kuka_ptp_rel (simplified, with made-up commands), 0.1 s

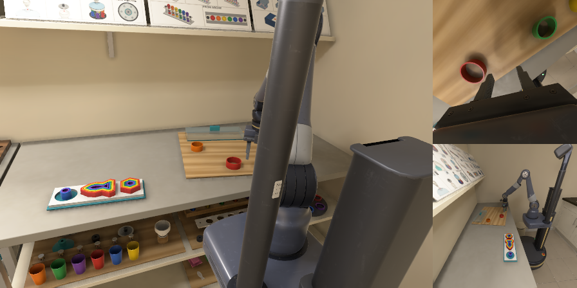R joints 22 29 104 1 47 11, 412 -137 69, 1 1 -100, -54 -84 -1, 52. Torso joints 514. Base. Camera -360 388 558, 82 -37 -44, -38 -92 7

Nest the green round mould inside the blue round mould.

PTP_REL {A1 3.54, A2 1.32, A3 -2.17, A4 0.27, A5 0.68, A6 -0.67}
